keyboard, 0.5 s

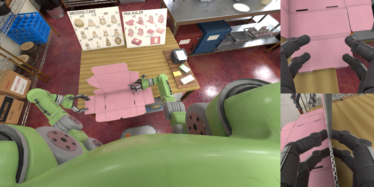R -76 693 380, -97 21 -13, -9 19 98, 0, tips 18 -4 144, 18 8 145, -18 13 143, -18 0 144. L -404 694 227, 62 78 6, 3 6 -100, 59, tips 18 37 147, 18 -37 147, -18 -40 148, -18 38 147. Base. Camera 1520, 0 91 42, 100 0 0

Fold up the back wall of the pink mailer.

L> d46 r2 w8 i18 e33 j17
